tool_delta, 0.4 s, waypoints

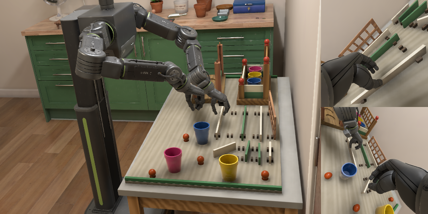R 68 685 1422, 0 100 0, 90 0 43, 6, tips 12 30 104, 20 49 105, 5 49 106, -8 34 55, -18 33 50. L 191 833 1652, 0 100 0, -97 0 24, 24, tips 12 -21 105, 20 -58 105, 5 -58 105, -8 -34 55, -18 -33 50. Base. Camera 910, -4 43 90, 99 10 0

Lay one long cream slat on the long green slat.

R500500500500500500501t500500500i500500501m500500500r500500500l500500500 L500501536500500500501t500500500i500500500m500500500r500500500l500500500 B500500500
